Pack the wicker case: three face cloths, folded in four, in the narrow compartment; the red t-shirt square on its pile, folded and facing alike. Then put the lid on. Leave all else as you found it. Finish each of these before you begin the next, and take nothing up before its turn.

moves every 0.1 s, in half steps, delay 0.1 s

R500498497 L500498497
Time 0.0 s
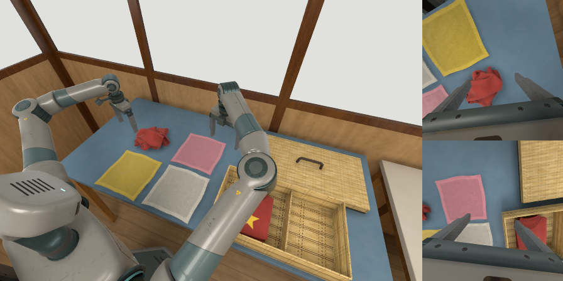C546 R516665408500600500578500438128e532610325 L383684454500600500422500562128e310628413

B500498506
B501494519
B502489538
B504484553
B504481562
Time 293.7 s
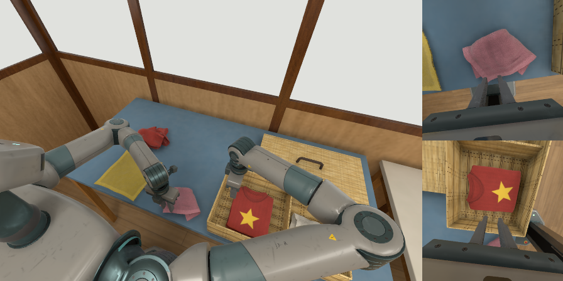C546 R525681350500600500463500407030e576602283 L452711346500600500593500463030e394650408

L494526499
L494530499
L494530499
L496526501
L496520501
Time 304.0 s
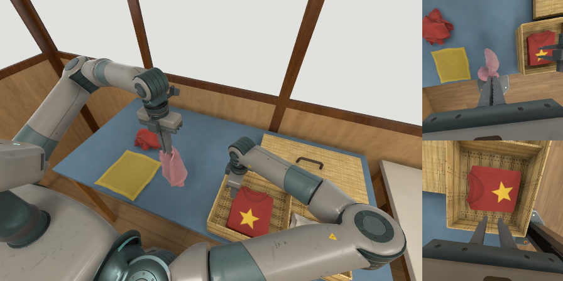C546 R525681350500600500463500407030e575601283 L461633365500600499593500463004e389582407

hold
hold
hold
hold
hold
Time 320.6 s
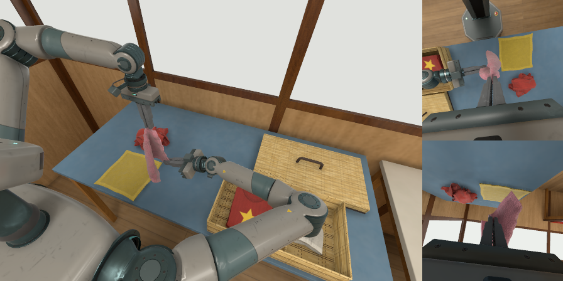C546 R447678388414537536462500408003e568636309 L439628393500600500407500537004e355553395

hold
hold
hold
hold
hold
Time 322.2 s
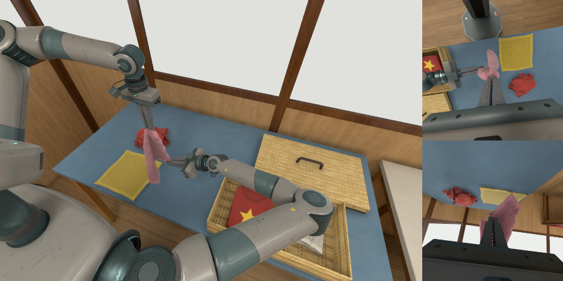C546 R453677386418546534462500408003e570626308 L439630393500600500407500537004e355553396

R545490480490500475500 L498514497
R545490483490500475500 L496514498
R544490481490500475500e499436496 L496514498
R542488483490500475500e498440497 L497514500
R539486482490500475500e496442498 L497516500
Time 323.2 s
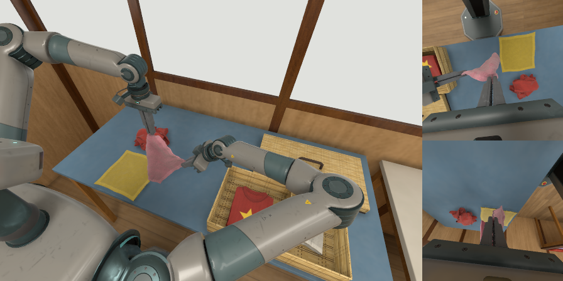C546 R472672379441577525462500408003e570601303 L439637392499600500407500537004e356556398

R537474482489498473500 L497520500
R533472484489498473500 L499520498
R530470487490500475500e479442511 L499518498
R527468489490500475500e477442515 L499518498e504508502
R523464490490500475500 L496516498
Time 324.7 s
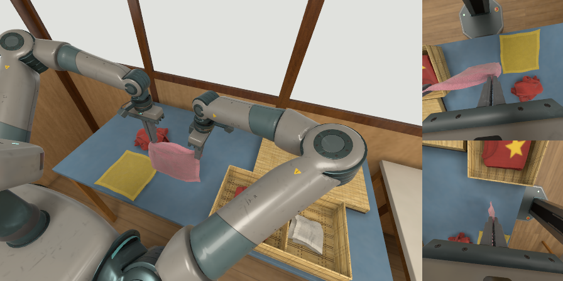C546 R487651373486599506462501407003e556571310 L439648393500600500407500537004e357560401

hold
hold
hold
hold
hold
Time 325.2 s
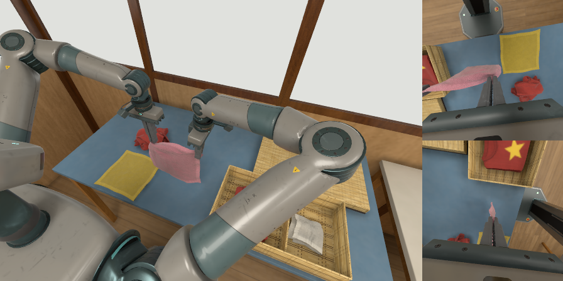C546 R487650373487599506463501407003e556570311 L439648393500600500407500537004e357560401

hold
hold
hold
R499498498
hold
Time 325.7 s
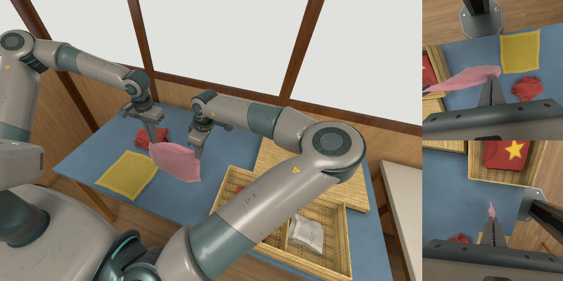C546 R487650373487599506463501407003e556570311 L439648393500600500407500537004e357560401

hold
hold
hold
hold
hold
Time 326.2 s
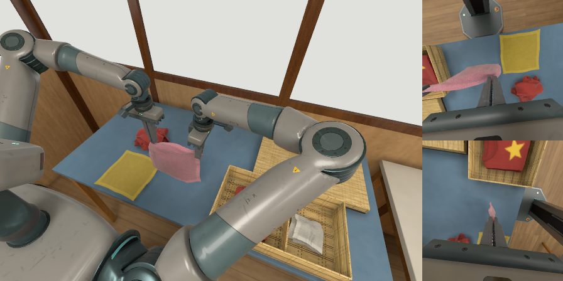C546 R487650373487599506462501407003e556570310 L439648393500600500407500537004e357560401

hold
hold
hold
hold
hold
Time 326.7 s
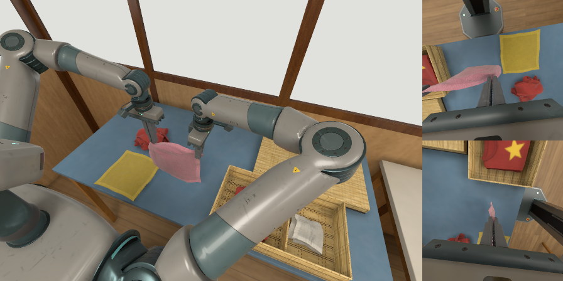C546 R487650373487599506462501407003e556570310 L439648393500600500407500537004e357560401

hold
hold
hold
hold
R500500500 L497502500
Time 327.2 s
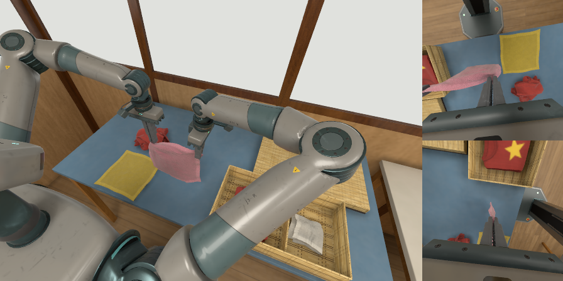C546 R487650373487599506462501407003e556570310 L439648393500600500407500537004e357560401

R501504502 L498506501
R501512504 L499514506
R500518507 L499520508
R503524510e497508515 L500526513
R504526512 L501530514
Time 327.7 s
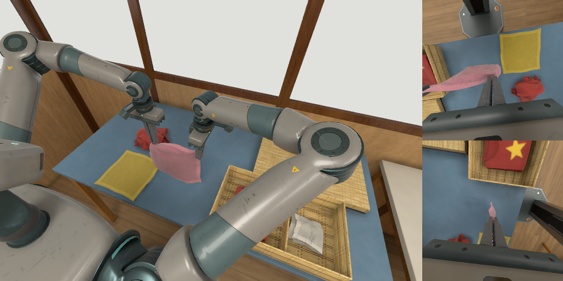C546 R488653375487599506463501407003e556572312 L440652394500600500407500537004e358562402

R505528514 L502532516
R507528515 L502532516
R507530520 L505532519
R509530521 L507532522
R510532525 L510534525
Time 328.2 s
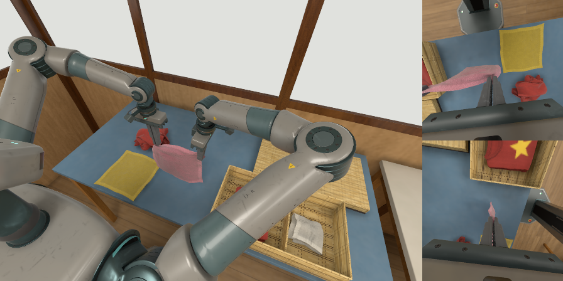C546 R490660379487599506463500407003e556575315 L441659398500600500407500537004e359567405

R513532530 L510536530e520524513
R513536533 L511536534
R514536537 L514538537
R515538539 L513538540
R516538541 L515538542
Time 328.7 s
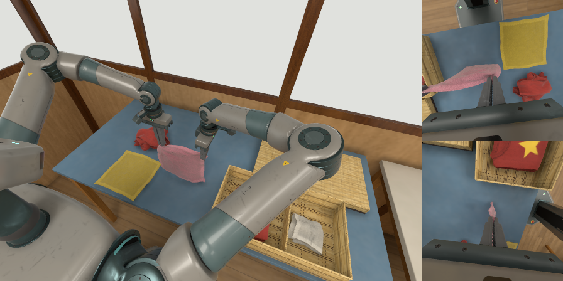C546 R493668386487599506463500407003e555580320 L444667406500600500407500537004e363572408

R515540539 L513538540
R515538536e489524529 L514538537
R515538536 L512538536
R515538536 L512538536
R514540537 L514542537e526532510
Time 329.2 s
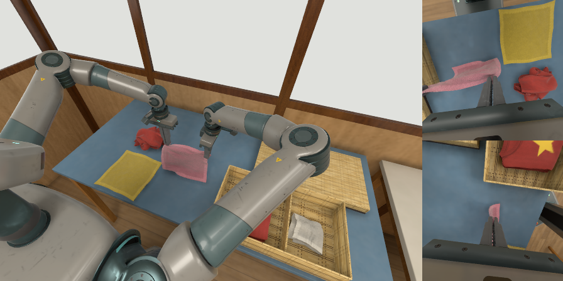C546 R496676394487599506463500407003e554584324 L447674413500600500407500537004e366578410

R515544539 L515544539
R516546541 L516546541
R516546538 L515546539
R515544536 L514544537
R514540535 L512540536
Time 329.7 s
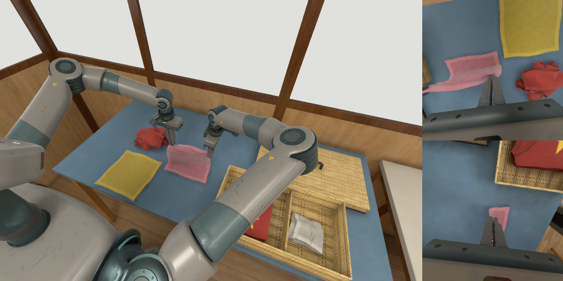C546 R500686403487599505462500407003e552593331 L451685423500600500407500537004e372587413

R512536531 L509536531
R511530527 L508530527
R507522520 L505524519
R504514512 L504514512
L502508506
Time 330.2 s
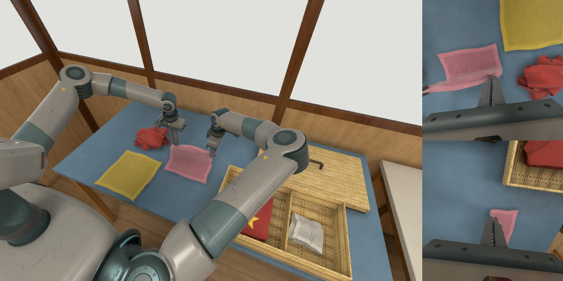C546 R502693409487599506462501407003e550598335 L453692428500600500407500537004e374593414

hold
hold
R499498498
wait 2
R498498494503500498500 L495498494503500500500
R496500488508500497500 L493500488506500498500
R493500480514502495500 L490502480514500495500e492480496
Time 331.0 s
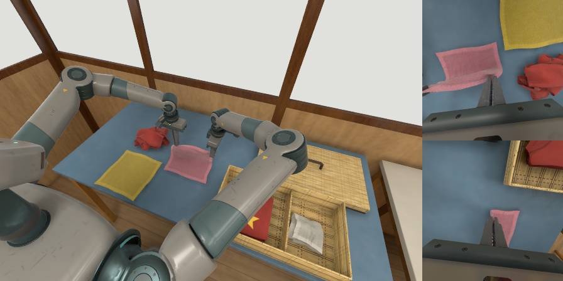C546 R502694409488599507463502407003e551598335 L453692429500600501407500538004e374593414

R489502473518502494500 L488504474520500493500
R486502465521502491500e511478479 L484504467524500492500
R485504461524502489500 L484506462524500492500
R484506462525502490500 L484508462523500490500
R486508465525502490500 L483508465523500490500
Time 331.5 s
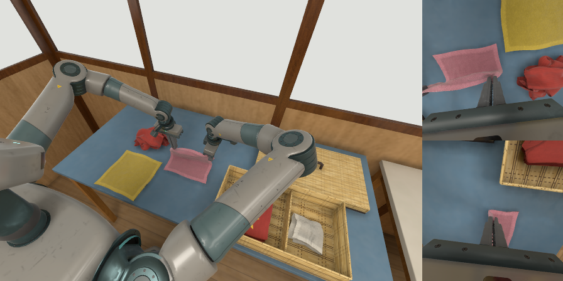C546 R500695403494598521462517409003e554593329 L451694423506599516407499538004e372586412

R487510467522502493500 L486512468523500490500
R487512470521500491500 L487514470521500491500e500510503
R488518471521502491500 L487520470521500491500e497532510
R488522471523502490500 L486522473521498491500e495542514
R486526473523502490500 L486526473524498492500
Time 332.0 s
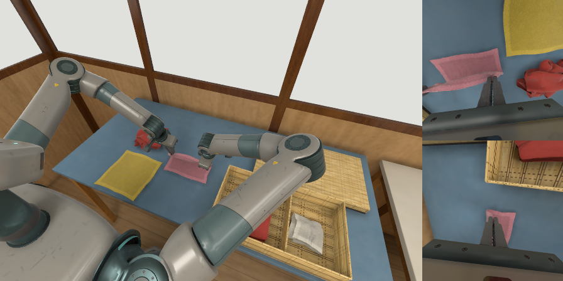C546 R497697397500594535463533413003e556594327 L448696417512595530407500538004e371586412

R486526473523502490500 L488528474524500492500
R488528474521502491500 L489528473522500493500
R489528476521500494500e513564497 L489528476520500493500
R491526479518500494500e514570495 L490526477518500494500
R493522480516500495500e511574491 L491522482515500493500
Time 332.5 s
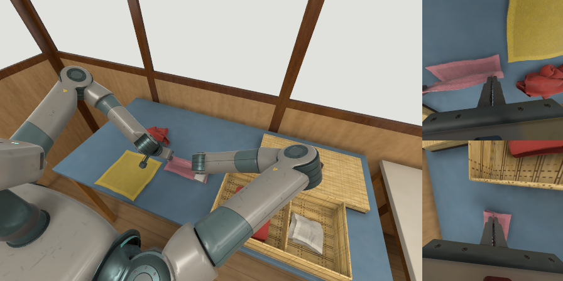C546 R495704391506586551464549421003e559608326 L446703411518587546407500537004e374596415

R495516486514502495500 L493516485512500496500
R495508491 L494510489508500497500
hold
R496500495502500499500 L496502495502500499500
hold
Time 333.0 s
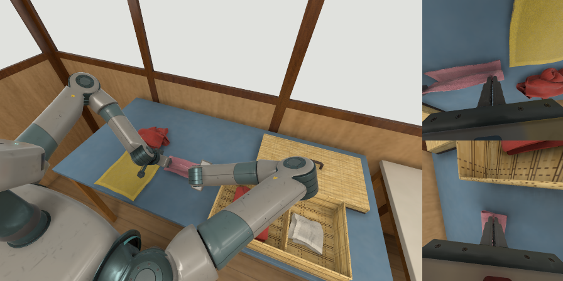C546 R494707389509582557465556425003e560615326 L445706408521583551407500538004e376601415

hold
hold
R501492502498500501500 L500492503498498501500
R503484508494500502500 L502484509495498504500
R507470515490500503500 L503472518489500506500e484458495
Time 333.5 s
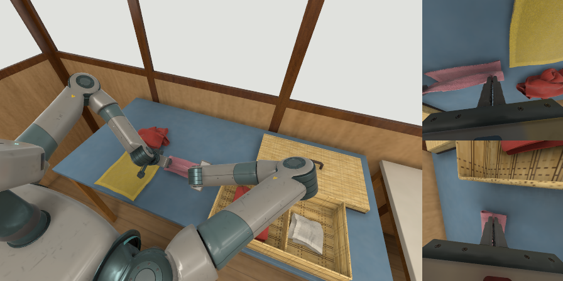C546 R494707389508582556465555424003e560615326 L445706409521583551407500537004e376601415

R509460521484498505500 L505462524483500508500e478444491
R509450528480498507500 L509454528479500509500e474438490
R513448533477498510500 L512452531476500508500e476442488
R512454536476498508500 L514458535476500508500
R514462537476498508500 L514466537477500510500
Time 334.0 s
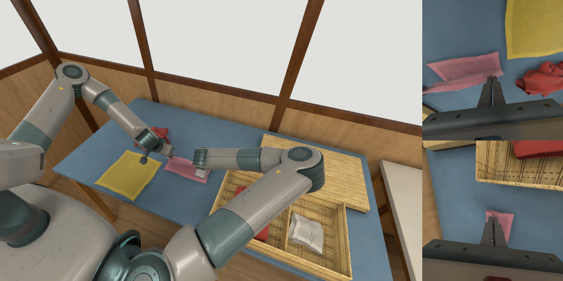C546 R497698396503590544463542417003e559600325 L448697415515591538407500538004e371588413

R514474537477498510500 L514476537479500509500
R516482541479500509500 L515484539479500509500
R517490542479500509500 L516490543479498509500
R516492543480498507500e476498531 L517492545479498509500
R516494543483498508500e479502529 L516496543482500506500
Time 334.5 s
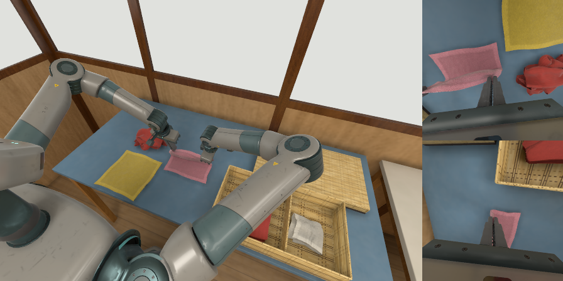C546 R500694405497596528462525411003e555595328 L451694424508597522407500537004e371587413

R513496540485498507500 L515496539486500505500
R512500536 L512502536491500505500
R513506533492500503500 L513508533494500502500
R512514529 L512518531496500501500e521528504
R512522529496500501500 L510522530
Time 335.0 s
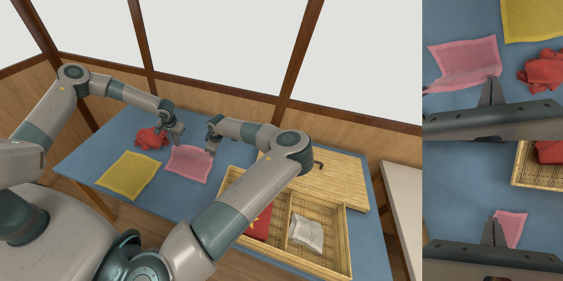C546 R503695413493598520462516409003e552597333 L455695432506599514407500537004e374592414

R510528525 L510528525498500501500
R508530524 L507530522498500501500
R505528519498500501500 L506530518
R501524512 L504526512
R498518501502500499500 L500522503502500499500
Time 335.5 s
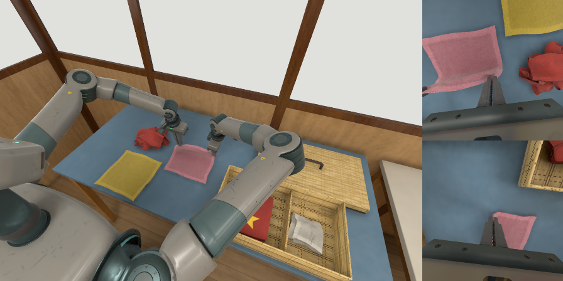C546 R505701418492598518462514409003e550603337 L456702437505599513407500538004e377598415

R497512492508500497500 L498516494506500498500
R493508480512502496500 L492512486512500496500
R489508473515502493500 L489510479518500494500
R487506467520502493500 L486508473521500491500e486494501
R485506464523502490500 L487506470523500490500e478506504
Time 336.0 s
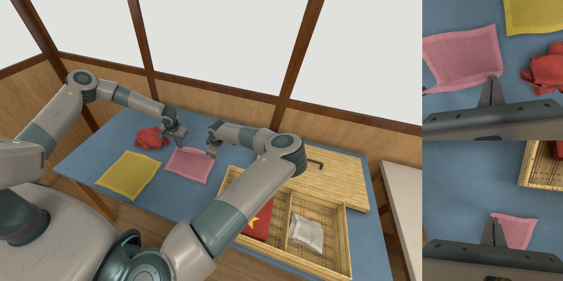C546 R504704415496596527462523411003e552602335 L455705435508597522407500538004e375597415

R484506462524502492500e514496482 L486508468523498490500e484512505
R482508461524502492500 L486508468524498492500
R482510461523500490500 L486510468524500492500
R481510459524500489500 L486510465525500490500
R483512458527502489500 L484512462527500489500
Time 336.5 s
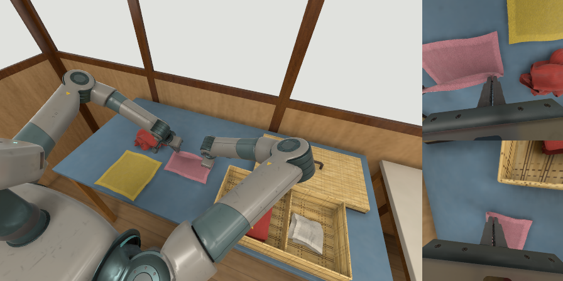C546 R501706408502591542463539416003e555602331 L453707429514592537407499537004e373598415

R480512457528502491500 L482512461527500489500
R480512457528502491500 L481512462527500489500
R481510462525502490500e508556497 L483510465524500489500e502550506
R484508469521502491500e501546502 L485508471520500493500e493558508
R487506480515502493500e498534504 L489506479514500495500e492552506
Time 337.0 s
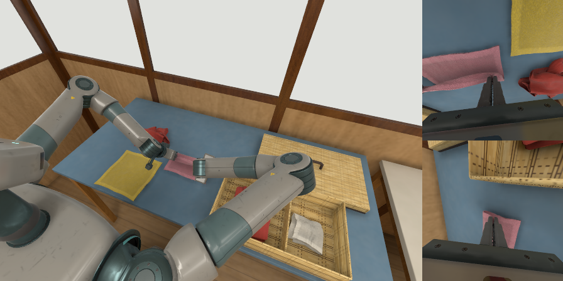C546 R497709398510580559466558426003e558615328 L449709421522581554407500538004e373607417

Re500520503
R496500495
L498498497502500499500
hold
hold
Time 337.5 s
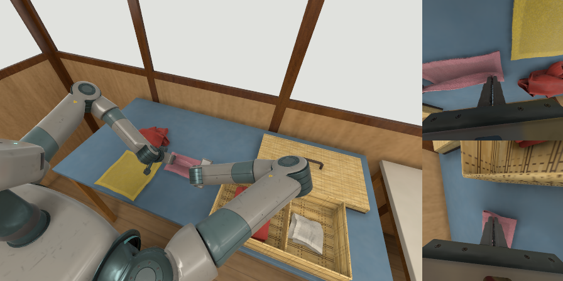C546 R496710397511578562466561429003e558617329 L449710419523579557407500538004e372611417

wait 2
R498500494503500500500 L498502497503498500500
R495502491504500499500e507526492 L495504491e508508501
R493508485506500498500e507542490 L493508485506500498500e510518500
R491510482508500497500e504550489 L491510479506500498500e503524500
R490514477508500497500e502548493 L489514476508500497500e510530503
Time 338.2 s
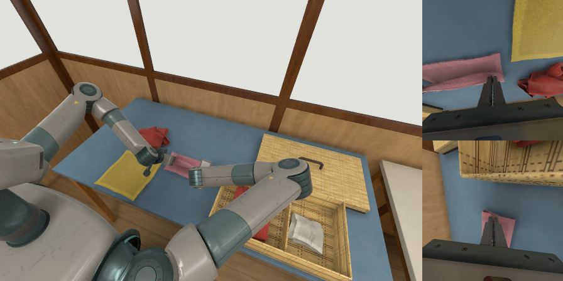C546 R495711396511577563466563430003e559623327 L448711418524578558407500538004e373613417

R489512479508500497500 L489512476508500497500
R491510482508500497500 L490510480508500497500
R493508485 L493508485
L495504491
hold
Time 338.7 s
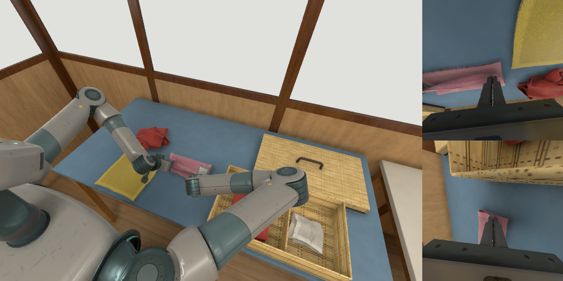C546 R493713392513573567468567433003e559629327 L446714414525575562407500538004e374618417

hold
L499498498
hold
hold
R499498498502500499510 L499498498500500500510
R499498498502500499506
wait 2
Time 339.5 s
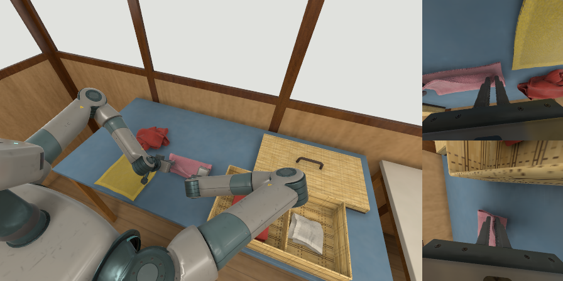C546 R493714392513573567468567433008e559629327 L446714413525575562407500538014e374618417

R497498500500500500510 L497498500500500500514
hold
R497496500
R499496498 L499496498
R499494496 L498494494502500499503
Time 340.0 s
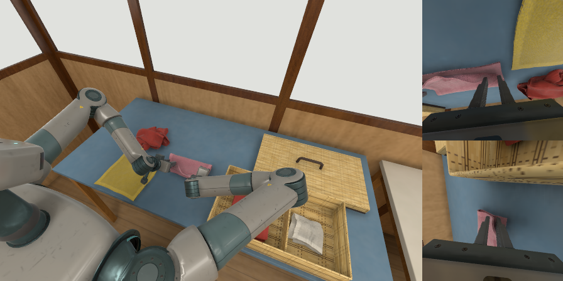C546 R493713392513573567468567433018e559629327 L446714414525575562407500538028e374618417

R495492491 L495490491
R492488483500500500504 L492486483
R488482474 L489480476
R487478470e503498498 L487476470500500500505e509488498
R487474470e501488502 L488474469
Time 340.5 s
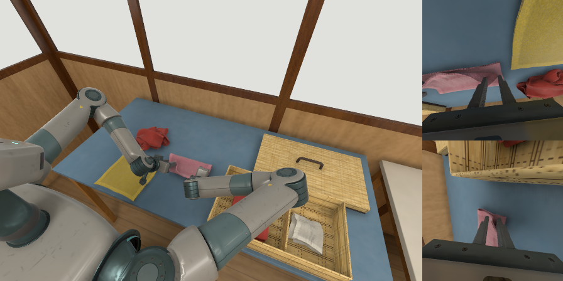C546 R492711389513573567468567433022e559629326 L445711411525574562407500538036e374617417

R489472473498500501503 L490470470497500502500
R490470477492500503500 L490468477492498503500
R491466482485500507500 L491464482485500507500
R495460486478500507500 L492462486477500510500
R495458486472498509504 L493458488471500512500
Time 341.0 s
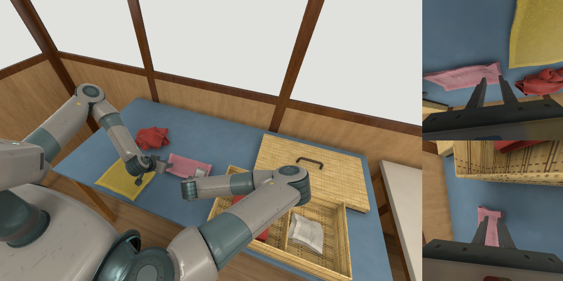C546 R490705384511577563466563430025e560622326 L443705406523578558407500537036e373610417

R494458489469498512500 L493458488470500513500
R494462489471498512500e503424488 L494464489471500512500e471440495
R494470492476498511500 L497472490476500508500e478454494
R495478494485498507500 L498482494484500505500
hold
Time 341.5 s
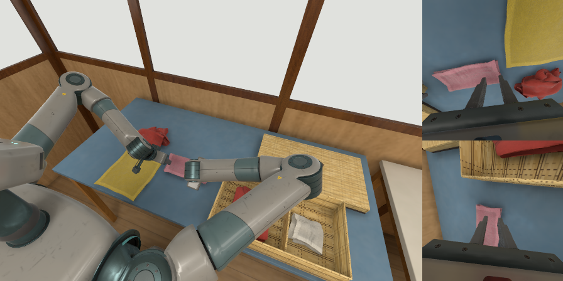C546 R490698382505588548464546419029e561609324 L442698404517589543407499538036e368599416

R499494498496500501500 L499496498
R499498498
hold
hold
hold
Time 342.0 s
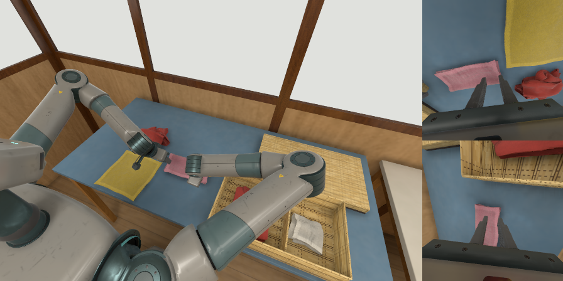C546 R489697382503590544463542417029e561606323 L442697404516591539407500538036e367597416

hold
hold
R500500497
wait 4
R497498500502498499503
R497498500500496497500 L500498500498502501500
R497498500499492496500 L501496502498506504500
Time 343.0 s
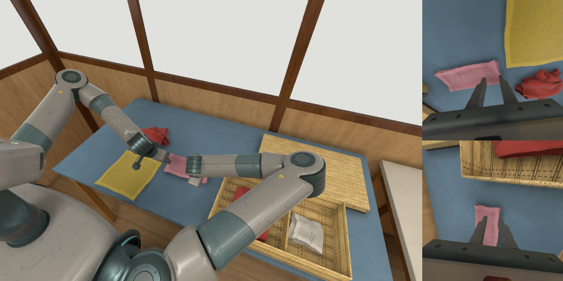C546 R489697382503589545464543417032e561607323 L442697404516591539407500538036e367597416

R497498500498490494500 L501496504498512507500
R497500500497486492500 L502496506499516508500
R497500500495482491500 L503496508497518510500
R497500500496478488500 L505496509496522511500
R497500500496476488503 L509496511497526512500
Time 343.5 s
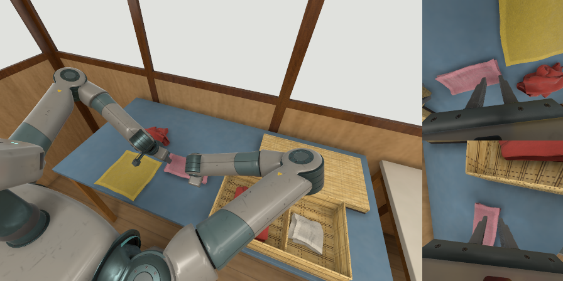C546 R489698382504590543476542413032e560604325 L443697405514592536412495548036e367595415

R496500501495472486500 L508496514495530514500
R496500501495470486500e485474514 L510496513495532514500
R496500501493468485500 L509494515494534515500
R496502501492466483500 L509494515494536515500
R496502501492464483500 L511494517492538516500e506482495
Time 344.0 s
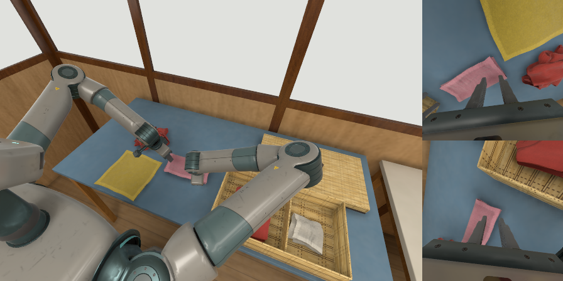C546 R489698383504592540500540408035e557599328 L445696409512595529427488568036e367592414

R496502501492462483503 L511494517492540516500e511484494
R496502501492460483500 L511494517492542516500
R496500501491460482500 L511496517492544516500
R494502502491460482500 L512496516493546513500
R495502504491460482500 L513496517493546513500
